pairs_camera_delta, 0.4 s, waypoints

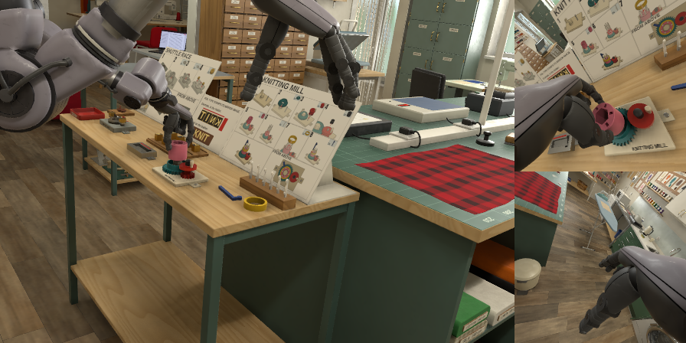R 47 -95 599, -8 94 34, 99 4 13, 96, tips 15 -12 123, 26 105 124, 5 106 125, -16 106 122, -40 102 103. L -222 -78 1365, -10 93 34, -59 22 -78, 31, tips 14 -14 124, 23 -74 125, 5 -45 62, -12 -43 56, -28 -40 51. Base. Camera 496, 9 -94 -33

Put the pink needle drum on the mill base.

R: position x=+0 y=+0 z=+0 thumb thumb_x=+0 thumb_y=+0 thumb_z=+0 index index_x=+0 index_y=+0 index_z=+0 ring ring_x=+0 ring_y=+0 ring_z=+0 | L: position x=-1 y=+3 z=+2 rotation rx=+0.1 ry=+0.0 rz=+0.1 grip=-15 thumb thumb_x=+2 thumb_y=-15 thumb_z=-2 index index_x=-1 index_y=+14 index_z=-3 middle middle_x=+0 middle_y=+0 middle_z=+0 ring ring_x=+0 ring_y=+0 ring_z=+0 little little_x=+0 little_y=+0 little_z=+0 | base forward=+0 left=+0 turn_left=+0.0
